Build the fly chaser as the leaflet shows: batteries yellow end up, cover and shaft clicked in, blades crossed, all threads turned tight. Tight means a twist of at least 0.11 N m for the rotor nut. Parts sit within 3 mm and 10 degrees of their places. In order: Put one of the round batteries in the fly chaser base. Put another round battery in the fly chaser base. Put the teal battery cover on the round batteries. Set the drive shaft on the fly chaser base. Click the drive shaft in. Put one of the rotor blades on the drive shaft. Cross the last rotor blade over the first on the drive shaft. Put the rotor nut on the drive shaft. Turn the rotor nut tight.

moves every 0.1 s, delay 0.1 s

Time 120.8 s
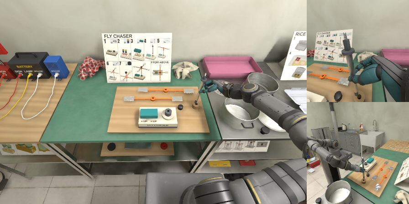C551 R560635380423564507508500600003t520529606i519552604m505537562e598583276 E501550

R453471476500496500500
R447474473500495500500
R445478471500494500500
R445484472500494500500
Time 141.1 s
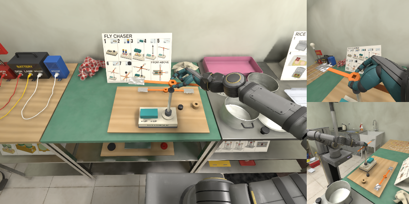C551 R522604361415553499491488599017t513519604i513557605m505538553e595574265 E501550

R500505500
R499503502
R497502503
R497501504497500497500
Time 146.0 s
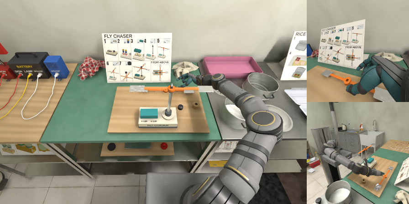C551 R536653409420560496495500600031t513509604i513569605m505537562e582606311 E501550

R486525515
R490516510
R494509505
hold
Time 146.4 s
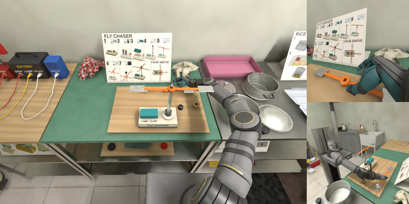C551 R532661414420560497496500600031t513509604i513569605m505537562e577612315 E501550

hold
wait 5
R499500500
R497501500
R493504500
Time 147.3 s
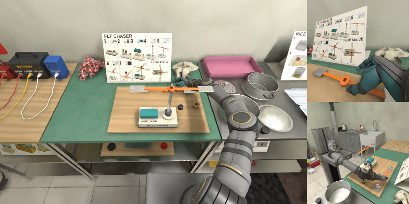C551 R531662415420560498497499600031t513509604i513569605m505537562e577612315 E501550

R489507500
R485510500
R483511499
R483511499
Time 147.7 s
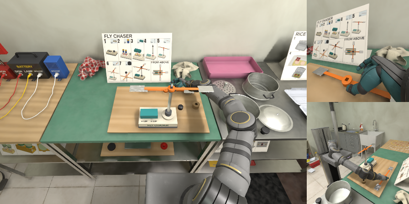C551 R528664415420560498497500600031t513509604i513569605m505537562e576613316 E501550

R485510499
R488507499
R492505500
hold
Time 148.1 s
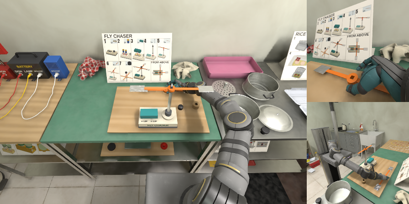C551 R523668414420560498497499600031t513509604i513569605m505537562e574615317 E501550

R498501500
hold
hold
Rt500506500i499495500
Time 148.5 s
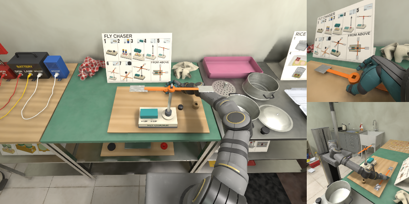C551 R522668414420560498497499600031t513509604i513569605m505537562e574615317 E501550

hold
Ri500495500
Rt500504500i500495500
Rt500504500i500495500
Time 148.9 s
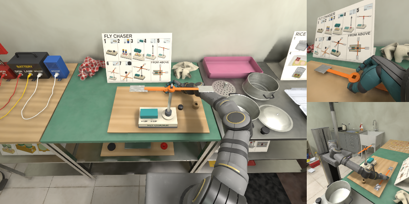C551 R522668414420560498497499600023t513515604i513563605m505537562e574615317 E501550

Ri500495500
Rt500504500i500495500
Rt500504500i500495500
Rt500502499i500497499
Rt500507498i501492498m500500499
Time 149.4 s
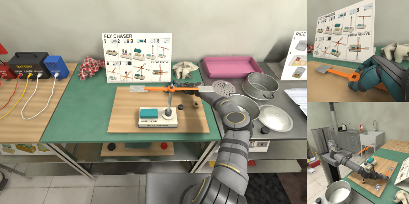C551 R522668414420560498497499600018t513518605i512559606m505537562e574615317 E501550

Rt501512497i502487496m500500497
Rt501513497
Rt501513497m500500497
Rm500500497e496492503
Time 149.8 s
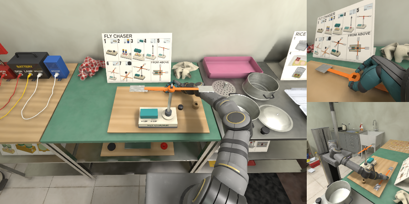C551 R522668414420560498497499600016t513519604i513558605m505537559e574615317 E501550

Re493486505
R500500500m500500497
hold
hold
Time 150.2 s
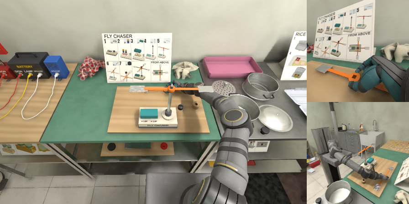C551 R522668414420560498497500600016t513519604i513558605m505537556e572612318 E501550

Rm500500498
hold
hold
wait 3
R501496500e457461515
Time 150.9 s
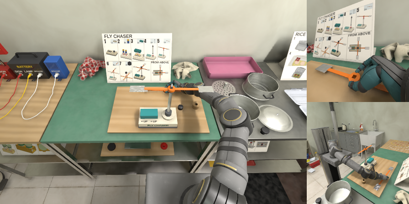C551 R522668414420560498497499600016t513519604i513558605m505537553e572612318 E501550

R501493499e441452518
R505488499501500499500e445453516
R515481503504500499500
R522474498504497499500
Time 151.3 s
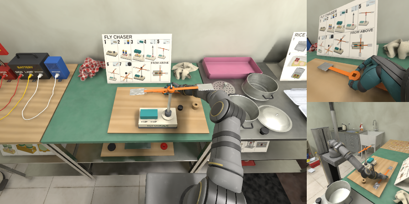C551 R522669413420560495495501600015t514520604i513559605m505537553e559601323 E501550

R525473487502491500500
R532471476501486500500
R540467470500484499500
R543460467500486500500
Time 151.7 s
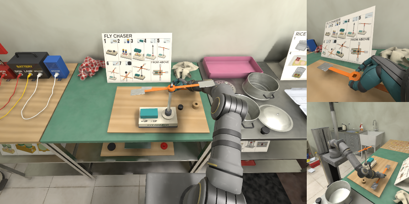C551 R531658407421560487483499599016t513520604i513559605m505537553e562594320 E501550

R544454468500490500500
R543447471500495500500
R542443474499500500500
R543441477499504500500
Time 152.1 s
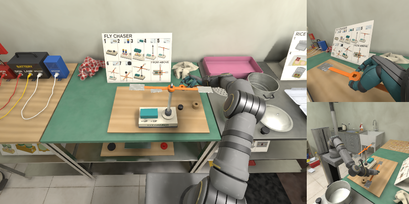C551 R545642397423560481476499597016t513520604i513559605m505537553e567583314 E501550

R544442480499508500500
R547445482500513500500
R550449484500517500500
R551457486500521500500
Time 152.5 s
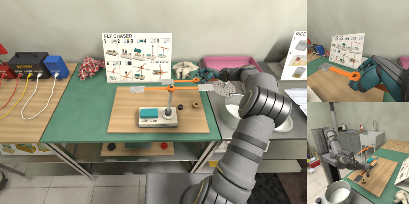C551 R560624391421560491488500599016t513520604i513559605m505537553e569571304 E501550

R550465489500524500500
R543473490500525501500
R536478490500526501500
R526481489500525500500
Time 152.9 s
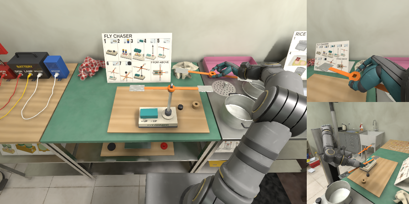C551 R575614388421560513516499599016t513520604i513559605m505537553e568563295 E501550

R515481487499525500500
R503482485499525500500
R493483483500526500500
R483484481500526500500
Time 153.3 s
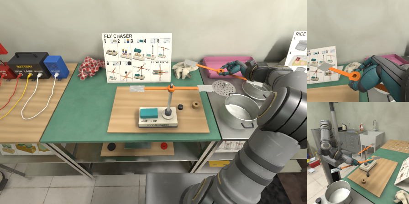C551 R578608385428560535543500590016t513520604i513559605m505537553e560554285 E501550

R474486479500526500500
R465488478499525500500
R459490478499525500500
R454492478499525500500
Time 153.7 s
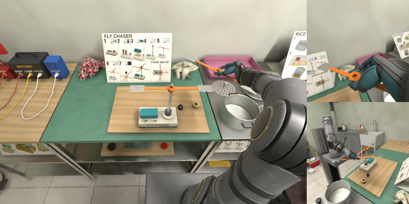C551 R569604378441560554567500574016t513520604i513559605m505537553e546547269 E501550

R451494478499525500500
R448495478499525499500e473501452
R447496478499525499500e486503457
R445497478499526500500e494504467
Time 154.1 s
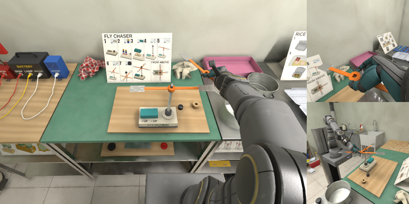C551 R553601372459560569586500552016t513520604i513559605m505537553e536546254 E501550

R444498478499526500500
R444497479500525500500
R445497480500524500500
R451497483500521500500
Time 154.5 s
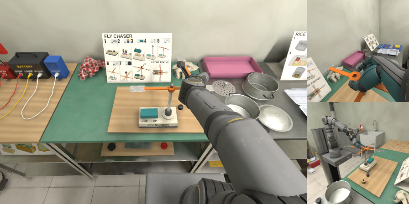C551 R536600365480560578597500525016t513520604i513559605m505537553e536547249 E501550

R459498487499517500500
R469499492499512500500
R477499495499509500500
R486499497
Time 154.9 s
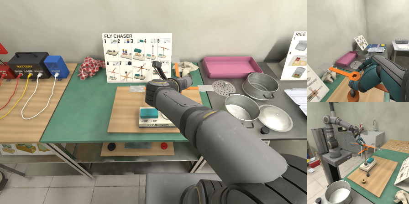C551 R524600361493560580600500509016t513520604i513559605m505537553e536546255 E501550

R493499499500503500500
hold
hold
hold
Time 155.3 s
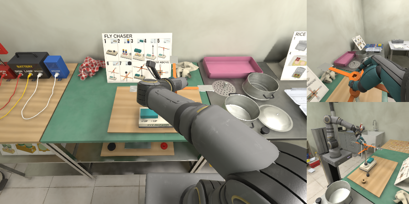C551 R523600360495560580600500506016t513520604i513559605m505537553e536546257 E501550

R501500501
hold
hold
hold
hold
R502500501
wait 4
R499501501501498500500
R498503502503496499500
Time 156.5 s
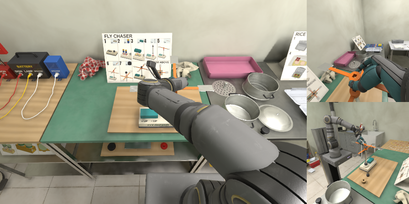C551 R523600360495560580600500506016t513520604i513559605m505537553e536546256 E501550

R496504502504494499500
R496505502504493498500
R496505502504493498500
R497506501504494497500
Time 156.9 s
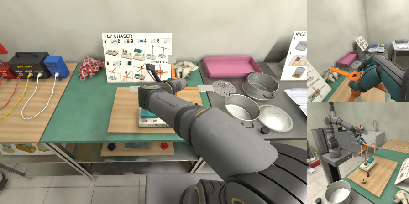C551 R521601361491557582599498512016t513520604i513559605m505537553e536546256 E501550

R498507500505497496500
R499508499505499496500
R499508499505500496500
R499508500504500496500
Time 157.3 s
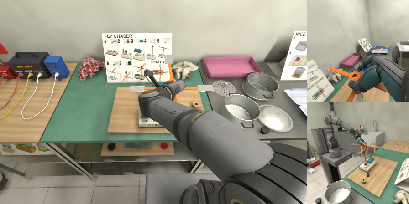C551 R520603361490553584598493516016t513520604i513559605m505537553e536546257 E501550

R499507500503500497500
R500505500
R501504501
R503503502
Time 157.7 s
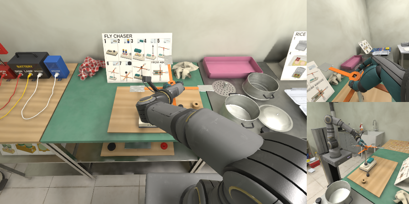C551 R520605361492550586598489516016t513520604i513559605m505537553e536546260 E501550

R504502503499500501500
R504501503496500504500
R502501502494500506500
R502502502492500508500
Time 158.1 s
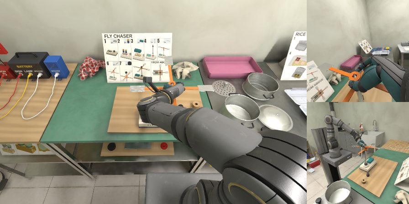C551 R521606361491552585598491516016t513520604i513559605m505537553e536546259 E501550

R501503501491500508500
R501505501493499507500
R501505501495500505500
hold
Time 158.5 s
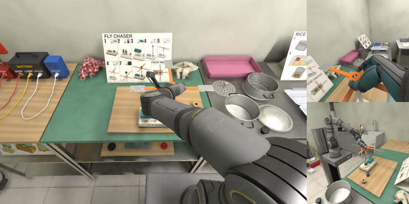C551 R521608361486558580599501516016t513520604i513559605m505537553e536546258 E501550

hold
hold
Rt501511498i502489498m500501499
R501499501t500504499i500495499
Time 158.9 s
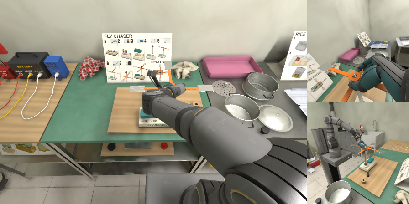C551 R521608361486559579599503516016t513520604i513559605m505537553e536546258 E501550

R501498501t500499500i499500500m500499500
R501497501t500499500i500501500m500499501
R501495501t500499500i500502500
R501493500t500498500i500502500
